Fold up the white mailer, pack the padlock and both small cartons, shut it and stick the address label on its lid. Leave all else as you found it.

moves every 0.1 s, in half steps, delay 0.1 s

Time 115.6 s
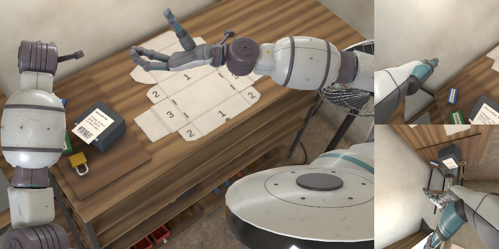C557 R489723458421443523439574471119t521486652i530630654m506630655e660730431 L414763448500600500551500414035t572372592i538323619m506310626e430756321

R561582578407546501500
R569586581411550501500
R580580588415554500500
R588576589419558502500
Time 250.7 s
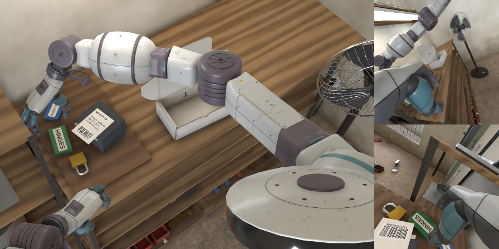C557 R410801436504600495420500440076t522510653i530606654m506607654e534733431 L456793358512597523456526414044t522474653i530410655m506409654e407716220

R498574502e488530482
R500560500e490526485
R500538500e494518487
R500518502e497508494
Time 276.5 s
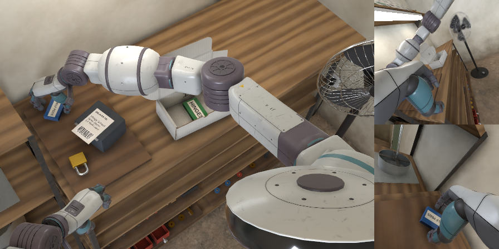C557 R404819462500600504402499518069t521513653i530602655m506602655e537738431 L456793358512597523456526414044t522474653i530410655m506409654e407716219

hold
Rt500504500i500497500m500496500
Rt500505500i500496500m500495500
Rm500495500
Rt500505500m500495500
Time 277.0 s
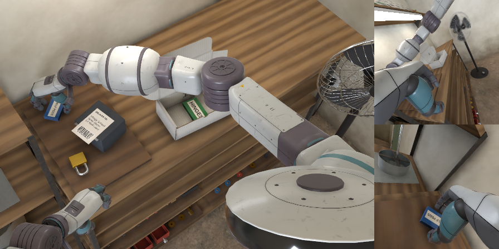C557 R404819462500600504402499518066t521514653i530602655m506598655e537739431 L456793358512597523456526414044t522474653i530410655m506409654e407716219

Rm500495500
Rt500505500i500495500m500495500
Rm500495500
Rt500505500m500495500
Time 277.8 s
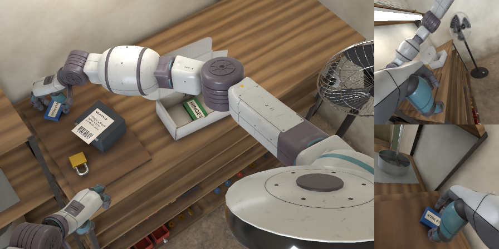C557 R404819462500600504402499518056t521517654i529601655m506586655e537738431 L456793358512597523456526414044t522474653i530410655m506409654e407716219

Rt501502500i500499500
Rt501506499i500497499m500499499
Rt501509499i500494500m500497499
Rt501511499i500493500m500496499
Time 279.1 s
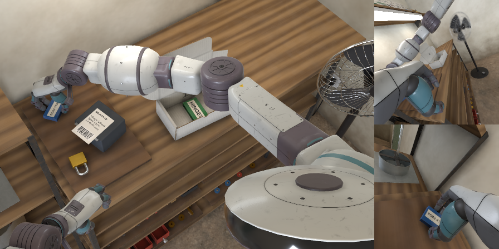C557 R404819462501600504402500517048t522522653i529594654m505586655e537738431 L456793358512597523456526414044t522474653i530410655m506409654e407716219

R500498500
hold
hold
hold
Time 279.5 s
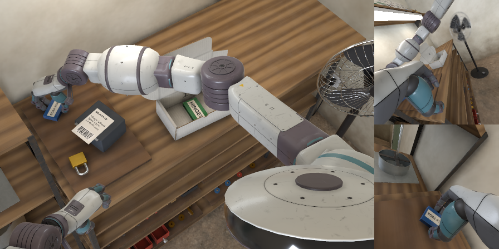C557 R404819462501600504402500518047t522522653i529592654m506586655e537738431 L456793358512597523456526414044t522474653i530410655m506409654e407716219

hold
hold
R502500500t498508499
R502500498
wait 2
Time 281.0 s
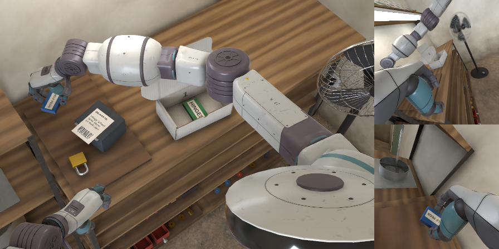C557 R405808462501600504402500518047t522522653i529592654m506586655e540733434 L456793358512597523456526414044t522474653i530410655m506409654e407716219

hold
hold
R504470498e505478509
R511440495e518462520
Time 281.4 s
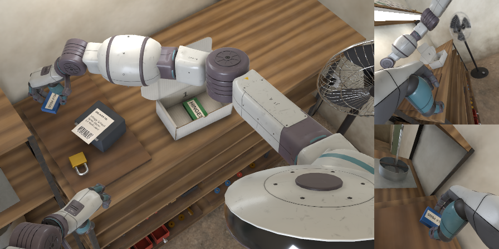C557 R405808462501600504402500518048t520521653i529592654m506586655e540733434 L456793358512597523456526414044t522474653i530410655m506409654e407716219

R534424486500494500500e548458534
R566444472500488498500e576474541
R593462465498482498500e601484549
R606474460498480500500e614488544
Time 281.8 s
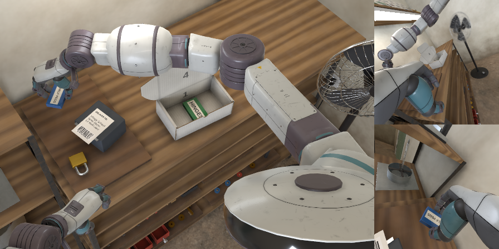C557 R413795458501600505401500512048t520521653i529592654m506586655e549726441 L456794358512596523456526414044t522474653i530410655m506409654e407716219

R614494457498482500500e618496537
R614496457498484500500e617498530
R616500458496486498500e614498524
R618504458496486498500e613498518
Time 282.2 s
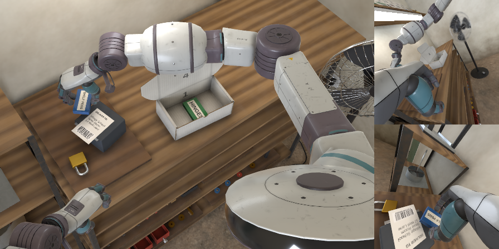C557 R436792450499600506400499500048t520521653i529592654m506586655e572724449 L456793358512597523456526414044t522474653i530410655m506409654e407716219

R619498464498484498500e613494512
R621498468498482498500e612492506
R620504470496482498500e613494502
R618504472496480498500e611492495
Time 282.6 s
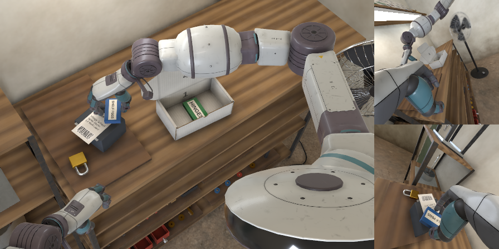C557 R460792443499600505401500489048t520521653i529592654m506586655e596724451 L456793358512597523456526414044t522474653i530410655m506409654e407716219

R620508476498478498500e610494491
R618506488498476500500t500508499e609490485
R616508510498476498500e601490482
R609504535498474498500e589490481
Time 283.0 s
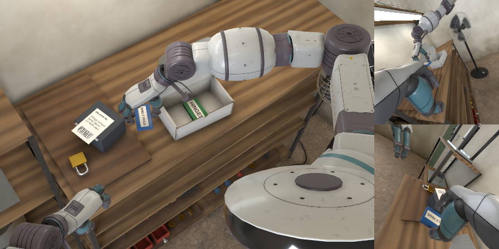C557 R484793439498600505403500474048t521521653i529592654m506586655e618722450 L456793358512597523456526414044t522474653i530410655m506409654e407716219

R604508555496474498500e579492479
R601508567496474500500e571494478
R598504572498476500500e563492479
R598510572498482498500e555494480
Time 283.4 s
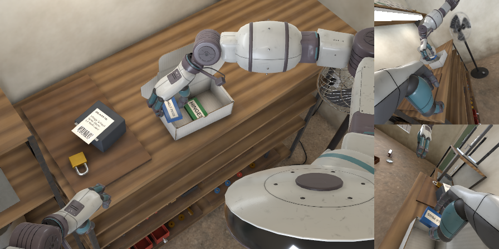C557 R502794448498600504409500459048t521521653i529592654m506586655e635720445 L456793358512597523456526414044t522474653i530410655m506409654e407716219

R592526572498490498500e547498481
R580540568e538502483
R554572549500498498500e515516490
R529594526e496526498
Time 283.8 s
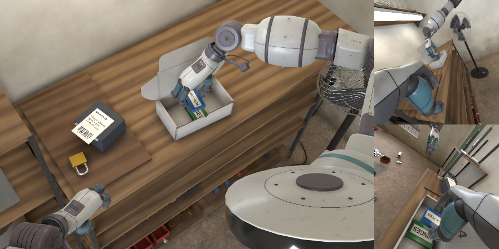C557 R522800464498600504413500452048t521521653i529592654m506586655e646719441 L456793358512597523456526414044t522474653i530410655m506409654e407716219

R509584509e488526501
R502558504e490518501
R498530502
R500522498
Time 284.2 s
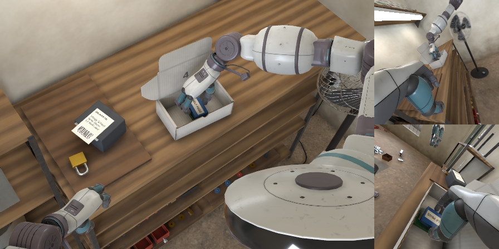C557 R524815467498600504413500451048t521521653i529592654m506586655e644724441 L456793359512597523456526414044t522474653i530410655m506409654e407716219

hold
hold
hold
hold
R500504500
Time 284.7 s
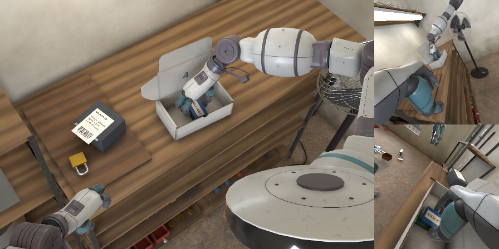C557 R524817466498600504413500451048t521521653i529592654m506586655e644725441 L456793358512597523456526414044t522474653i530410655m506409654e407716219

R500508500
R500510500
R500498500
hold
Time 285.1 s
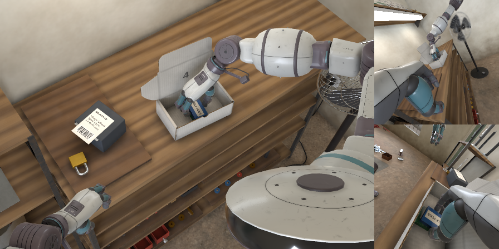C557 R524818466498600504413500451048t521521653i529592654m506585655e644725441 L456793358512597523456526414044t522474653i530410655m506409654e407716219

hold
hold
hold
hold
Rt499505500m500496499
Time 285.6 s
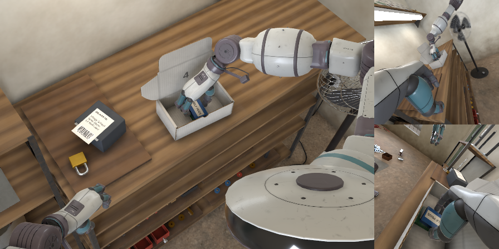C557 R524817466498600504413500451048t521521653i529592654m506585655e644725441 L456793358512597523456526414044t522474653i530410655m506409654e407716219

Rt500499500m500499500
Ri500501500m500501500
hold
Rt500499500i500502500m500501500
Ri500502500m500501500
Rt500495500i500505500m500505500
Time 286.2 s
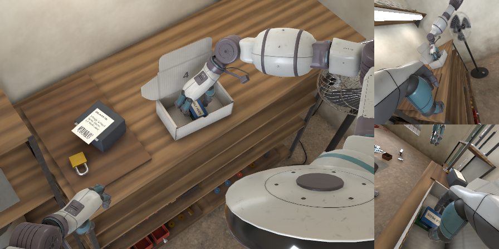C557 R524817466498600504413500451051t521519653i529593654m506587655e644725441 L456793358512597523456526414044t522474653i530410655m506409654e407716219

Rt500493499i500509500m500512499
Rt500496500m500513500
Rt500499500i500503501m500508500
Rt500502500m500503500
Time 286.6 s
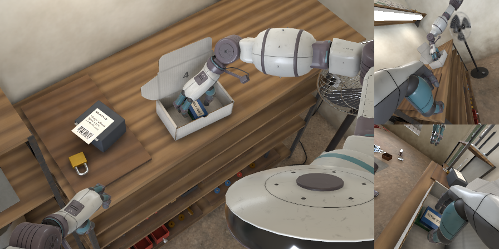C557 R524817466498600504413500451067t521513653i529602654m506598655e644725441 L456793358512597523456526414044t522474653i530410655m506409654e407716219

hold
hold
hold
R500488500
R502468500
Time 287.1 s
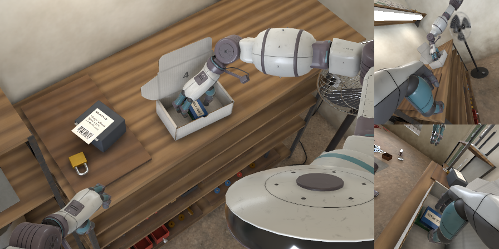C557 R524817466498600504413500451067t521514653i529602655m506601655e644725441 L456793358512597523456526414044t522474653i530410655m506409654e407716219

R501434492
R502402480
R492400467
R475430455500502500500e506476501
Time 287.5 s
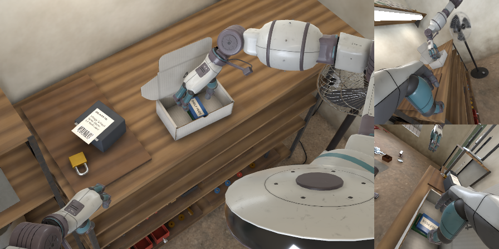C557 R524802464498600504413500451067t521514653i529602655m506601655e647722440 L456793358512597523456526414044t522474653i530410655m506409654e407716219

R446464443500504500500e480490512
R419482436500504500500e457502519
R400490427502506500500e439510525
R392490426504508502500e428510526
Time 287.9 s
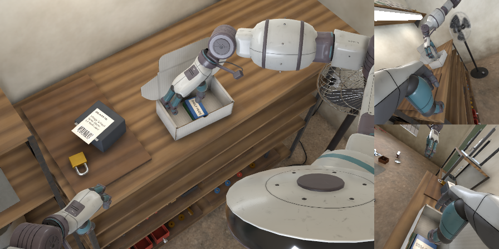C557 R512795452498600505412501453067t521514653i529602655m506601655e644719442 L456793358512597523456526414044t522474653i530410655m506409654e407716219

R392496426502508502500e418514526
R390496428502508502500e410514525
R387498432504508502500e403514522
R387500434504508502500e399516520
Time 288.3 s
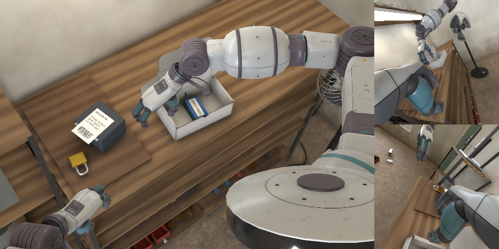C557 R490793437498600507409501459067t521514653i529602655m506601655e628721447 L456793358512597523456526414044t522474653i530410655m506409654e407716220

R387502436504510502500e393516515
R385502438504510502500e390516511
R382498439505510505500e385514504
R384500440503508504500e383516498
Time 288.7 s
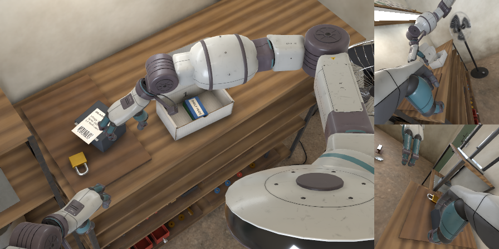C557 R467793424497600509406501465067t521514653i529602655m506601655e605724451 L456793358512597523456526414044t522474653i530410655m506409654e407716220

R386504442504506502500e382518492
R387508448504506502500e383518486
R397516455e394520481
R412522465502504502500e410520479
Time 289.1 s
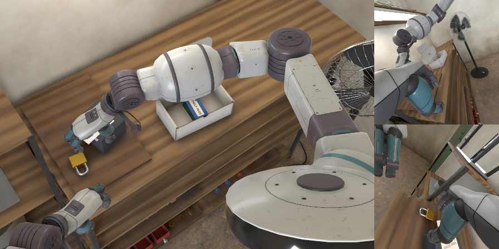C557 R446794414497599511405500469067t521514653i529602655m506601655e581727449 L456793358512597523456526414044t522474653i530410655m506409654e407716219

R438520478
R471512490
hold
hold
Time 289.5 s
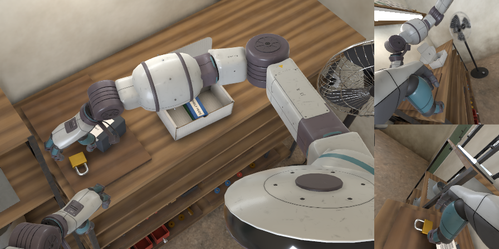C557 R433797408497599511404500471067t521514653i529602655m506601655e567730446 L456793358512597523456526414044t522474653i530410655m506409654e407716219

hold
hold
hold
R498500502
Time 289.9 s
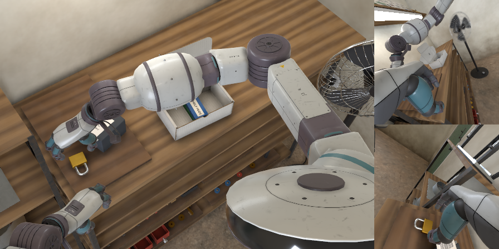C557 R433798409496599512404500471067t521514653i529602655m506601655e567731446 L456793358512597523456526414044t522474653i530410655m506409654e407716219

hold
R500500502
hold
hold
R496530502500498500500
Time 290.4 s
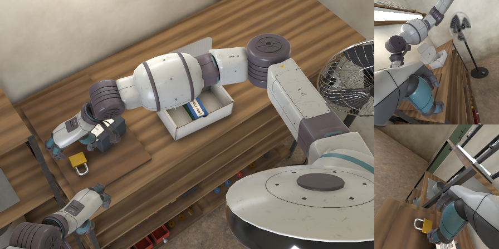C557 R433798409496599512404500471067t521514653i529602655m506601655e567731446 L456793358512597523456526414044t522474653i530410655m506409654e407716219

R493558505498494500500
R490582513
R487578521e489532489
R490566515
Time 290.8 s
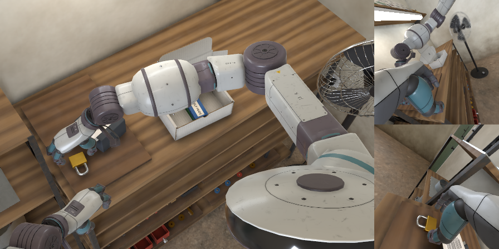C557 R431809411496599510405500468067t521514653i529602655m506601655e566736444 L456793358512597523456526414044t522474653i530410655m506409654e407716219

R493546509
R498530504
R500524502
hold
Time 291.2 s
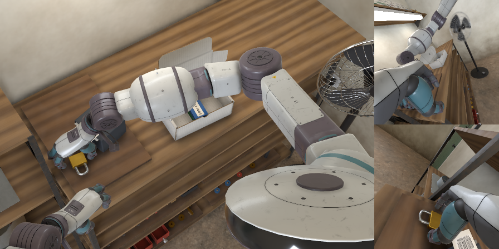C557 R430819412496599510405500468067t521514653i529602655m506601655e565740442 L456793358512597523456526414044t522474653i530410655m506409654e407716219

R502508500
hold
hold
R502506502498500498500t500502500i501499500m500498500
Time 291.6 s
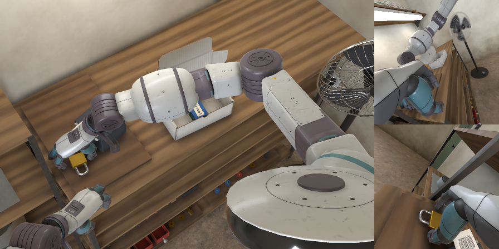C557 R430819412495599510405498468066t521514653i529601655m506601655e565741442 L456793358512597523456526414044t522474653i530410655m506409654e407716219

R502506502494500497500t500505500i501495500m500495500
R500504502494500497500t500505500m500495500
R502504500494500497500t500505500i500495500m500495500
Ri500495500m500495500
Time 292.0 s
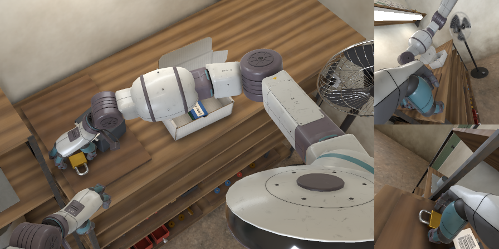C557 R430819413496600507405498468061t521517653i530599655m506596655e565741442 L456793358512597523456526414044t522474653i530410655m506409654e407716220

Rt501504500i500495500m500495500
R500504500t501504500i500494500m500495500
Rt501505500m500494500
Rt501500500i500494499m500500499
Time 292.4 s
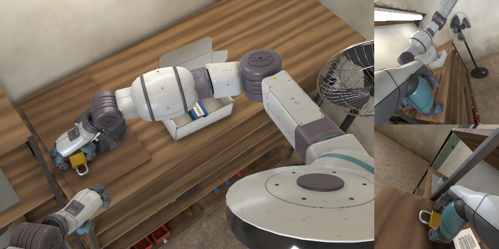C557 R430819412496600506405498468054t521519653i530596655m506591655e565741442 L456793358512597523456526414044t522474653i530410655m506409654e407716219

Ri500493499
Ri500494500
Ri500496500
Ri500495500m500501500
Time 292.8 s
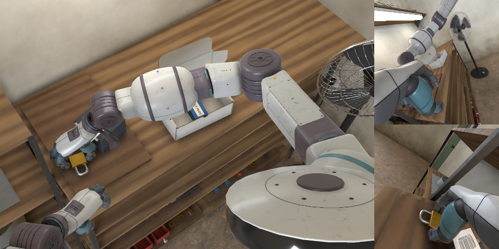C557 R430819412496600506405498468051t521519653i530590655m506591654e565741442 L456793358512597523456526414044t522474653i530410655m506409654e407716219

Ri500495500
Ri500494500
Ri500494499
Ri500493499
Ri500496499
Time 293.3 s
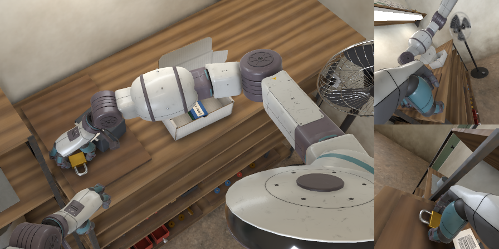C557 R430819412496600506405498468051t521519653i530587655m506592654e565741442 L456793358512597523456526414044t522474653i530410655m506409654e407716219

Rt501507500i500495499m500499500
Rt501514499i500491498m500497500
Rt501519497i500488497m500495499
hold
Rt501518497i500486497m500495499
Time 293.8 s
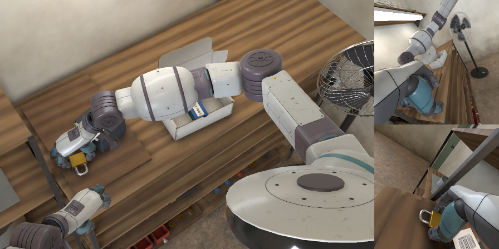C557 R430819412496600506405498468047t521521653i530586655m506591654e565741442 L456793358512597523456526414044t522474653i530410655m506409654e407716219

hold
R502502500
R502488498
R504470497
R509450491
R514446486e513470512
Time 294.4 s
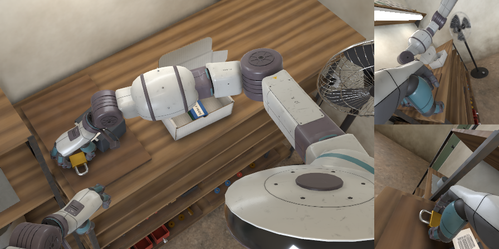C557 R431817412496600506405498468046t521522653i530586655m506590654e566741443 L456793358512597523456526414044t522474653i530410655m506409654e407716219

R510462485
R505484493500500500500
hold
hold
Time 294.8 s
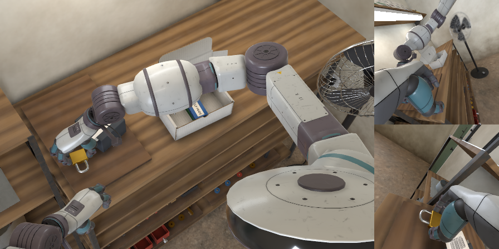C557 R433809410496600506405498468046t521522653i530586655m506590654e567737444 L456793358512597523456526414044t522474653i530410655m506409654e407716219

R507468493
R518440486
R533420492
R552430504e548460520
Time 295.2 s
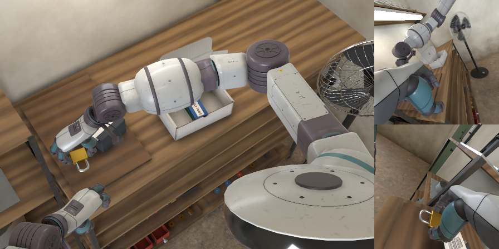C557 R434804409496600506405498468046t521522653i530586655m506590654e569734445 L456793359512597523456526414044t522474653i530410655m506409654e407716219

R575454529498498500500e574466523
R593476550498496500500e596476520
R605498561498494498500e609488513
R605498563500494498500e610486507
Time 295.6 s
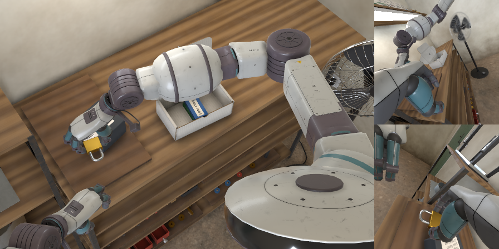C557 R448794413495600506406498467046t521522653i530586655m506590654e583728450 L456794358512597523456526414044t522474653i530410655m506409654e407716219

R605500563500494498500e608486503
R605504563e607488499
R603506567498496500500e605488495
R602506569e602488488
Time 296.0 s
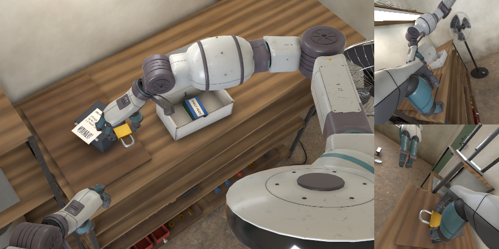C557 R469794426495600507407498463046t521522653i530586655m506590654e606726450 L456793358512597523456526414044t522474653i530410655m506409654e407716219

R600506569498498498500e596486486
R600504569t502518498e591484483
R598504572e585486480
R596502574e581486478
